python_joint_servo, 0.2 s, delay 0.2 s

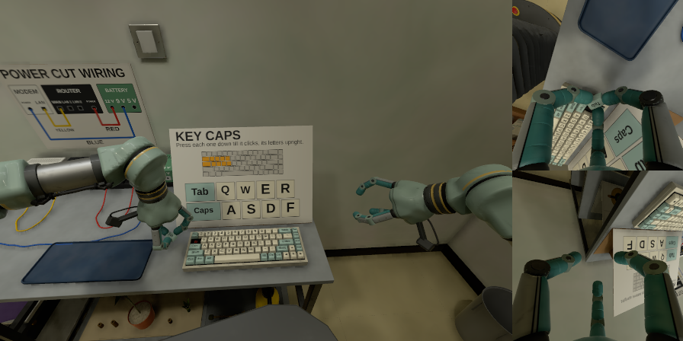R joints -14 59 40 133 109 -98 -7, 395 -406 130, 65 27 -71, 26 80 54, 56, tips 0 -36 147, 31 18 147, -31 18 146. L joints 95 26 -98 100 -118 101 88, 490 94 68, 0 1 -100, 70 71 0, 17, tips 0 16 132, 15 -8 133, -15 -8 133. Torso joints 264. Base. Camera 108 -26 534, 77 -22 -60, -28 -96 0
right.servo_j([-0.239, 1.027, 0.696, 2.330, 1.896, -1.718, -0.125])
right.gripper.move(0.056)
right.move_thumb(0.000, -0.036, 0.147)
right.move_index(0.031, 0.018, 0.147)
right.move_middle(-0.031, 0.018, 0.146)
left.servo_j([1.659, 0.457, -1.708, 1.750, -2.058, 1.763, 1.529])
left.gripper.move(0.017)
left.move_thumb(0.000, 0.016, 0.132)
left.move_index(0.015, -0.008, 0.133)
left.move_middle(-0.015, -0.008, 0.133)
torso.move(0.264)
base.move(0.000, 0.000, 0.000)

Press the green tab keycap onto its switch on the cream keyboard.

right.servo_j([-0.239, 1.028, 0.695, 2.332, 1.896, -1.717, -0.123])
left.servo_j([1.561, 0.328, -1.638, 1.672, -2.152, 1.810, 2.111])
left.gripper.move(0.002)
left.move_thumb(0.000, 0.015, 0.132)
left.move_index(0.012, -0.007, 0.131)
left.move_middle(-0.013, -0.008, 0.131)
